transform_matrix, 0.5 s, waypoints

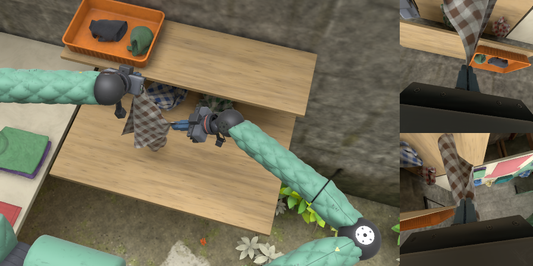R 672 -42 342, -1 86 -51, -100 -1 0, 2. L 691 82 557, 71 -3 -70, 4 100 -1, 2. Base. Camera -19 -317 1705, 45 12 -89, 28 -96 1
right matrix: 0.006 -1.000 -0.011 0.672 -0.508 -0.012 0.861 -0.042 -0.861 0.000 -0.508 0.342; gripper: 0.002
left matrix: -0.705 0.039 0.708 0.691 0.020 0.999 -0.035 0.082 -0.709 -0.010 -0.705 0.557; gripper: 0.002
base: 0.000 0.000 0.000

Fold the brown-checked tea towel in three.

right matrix: 0.005 -1.000 -0.003 0.684 -0.663 -0.005 0.749 -0.074 -0.749 -0.002 -0.663 0.364; gripper: 0.003
left matrix: -0.757 -0.278 0.591 0.695 -0.235 0.960 0.150 0.090 -0.609 -0.025 -0.792 0.545; gripper: 0.000
